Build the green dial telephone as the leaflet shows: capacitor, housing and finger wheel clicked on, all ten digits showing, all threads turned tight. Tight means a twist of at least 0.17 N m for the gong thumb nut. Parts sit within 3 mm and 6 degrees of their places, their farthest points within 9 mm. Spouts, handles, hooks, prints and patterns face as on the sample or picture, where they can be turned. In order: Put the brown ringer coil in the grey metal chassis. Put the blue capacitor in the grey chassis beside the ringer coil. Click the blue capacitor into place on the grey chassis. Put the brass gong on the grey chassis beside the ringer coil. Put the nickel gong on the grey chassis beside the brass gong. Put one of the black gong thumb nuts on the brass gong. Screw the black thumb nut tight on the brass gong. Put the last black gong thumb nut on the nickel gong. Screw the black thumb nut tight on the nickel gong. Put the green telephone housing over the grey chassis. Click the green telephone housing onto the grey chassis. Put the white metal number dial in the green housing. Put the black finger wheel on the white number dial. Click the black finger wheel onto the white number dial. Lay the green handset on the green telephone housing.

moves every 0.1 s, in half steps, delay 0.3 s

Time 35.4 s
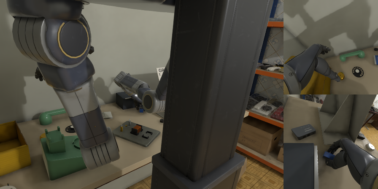C520 R504617512500595531600500501022t515528625i524566626m506566626r490540566l479539560e517572429 L418559430485593533578531445096t515512623i521394624m504394625r487393622l472396602e474579357

Ri499493497r500500497l501500497
Rt502517495i499489497m500491497r500500497l501501497
Rr500500497
Rr500500497l501500498
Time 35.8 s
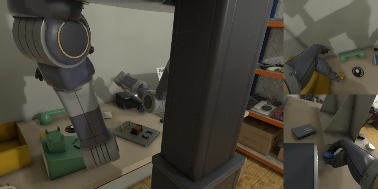C520 R504617512500595531600500501017t515532624i523564626m506564625r490540564l478539558e517572429 L418559431485593533578531445096t515512623i521394624m504394625r487393622l472396602e474579357

Ri498490497r500500497l500500498
R500494498
R501474496t502518494i498491497r500501497l500500498
R501456492502494500500
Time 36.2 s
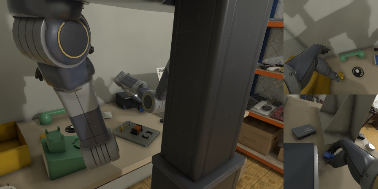C520 R504617512500595531600500501017t515531624i524563626m507563625r490540561l479540555e517572429 L418559430485593533578531445096t515512623i521394624m504394625r487393622l472396602e474579357

R503462481501482496500r500501498l500501498
R504476469503472493500
R505488462503468493500
R505494460502466491500r500501499l500501499
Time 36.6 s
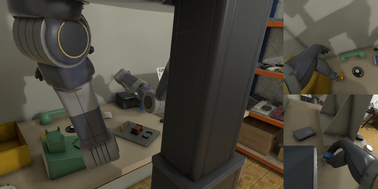C520 R504611511499595531600500505017t515531624i524563626m507563625r490541558l479540553e519574426 L418559431485593533578531445096t515512623i521394624m504394625r487393622l472396602e474579357

R503494463504464491500
R503494463505466493500
R505496462503466493500
R505496462503466493500
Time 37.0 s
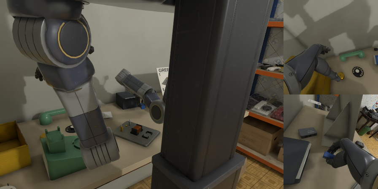C520 R505609504497595532596494526017t515531624i523563626m507563625r490541557l478541551e526578418 L418559430485593533578531445096t515512623i521394624m504394625r487393622l472396602e474579357

R505496462505466493500
R505496462504466491500
R503494463502466491500
R503494463503466493500
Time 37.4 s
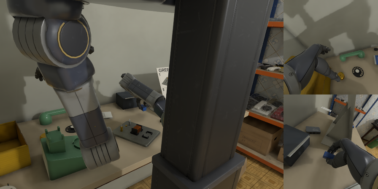C520 R506608495492594534584487554017t515531624i523563626m507563625r490542556l478542551e540582405 L418559430485593533578531445096t515512623i521394624m504394625r487393622l472396602e474579357

R505496462503466493500
R506496464503466493500
R506496464501464494500
R504496465499464494500
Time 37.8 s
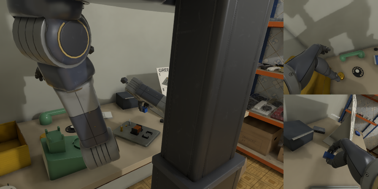C520 R506607488490594534568482571017t515531624i523563626m507563625r490542556l478542551e548582397 L418559430485593533578531445096t515512623i521394624m504394625r487393622l472396602e474579357

R504494465499466494500
R504494465497466494500
R506496466495466495500
R506496468495466495500
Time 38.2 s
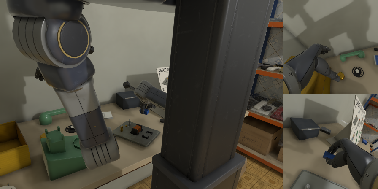C520 R507606479485594530542478588017t515531624i523563626m507563625r490542556l478542551e562579385 L418559430485593533578531445096t515512623i521394624m504394625r487393622l472396602e474579357

R504496469493466495500
R502494469491466496500
R502494469491466496500
R505496471491466496500
